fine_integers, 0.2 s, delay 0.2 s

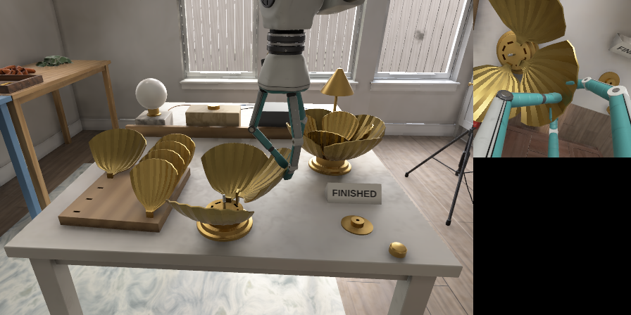R 362 -426 150, 0 0 -100, -27 -96 0, 34, tips 0 11 189, 25 16 200, -24 17 200. Base. Camera -160 -340 418, 90 -1 -43, -2 -100 -1
36173,-42583,15009,-31111,4237,50,3385,0,1087,18919,2472,1613,19966,-2421,1701,19989,0,0,0

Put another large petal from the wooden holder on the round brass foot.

36129,-42589,14326,-31119,4253,9,3134,0,2776,17940,2000,-56,19645,-1819,35,19663,-6,-9,-2
